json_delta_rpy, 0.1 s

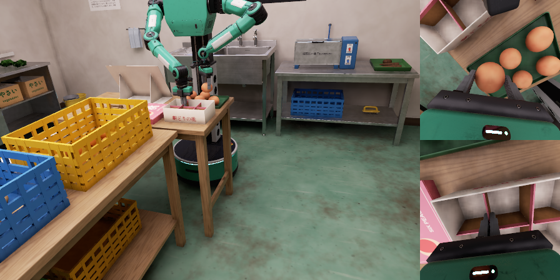R 602 149 861, -1 0 -100, -1 100 0, 2. L 425 232 939, 1 -1 -100, -70 -72 0, 66. Base. Camera 2125 919 1435, -84 -34 -43, -35 94 -7

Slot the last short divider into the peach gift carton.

{"right": {"position": {"x": -0.3, "y": -0.2, "z": -2.3}, "grip": 0.03}, "left": {"grip": 0.57}}
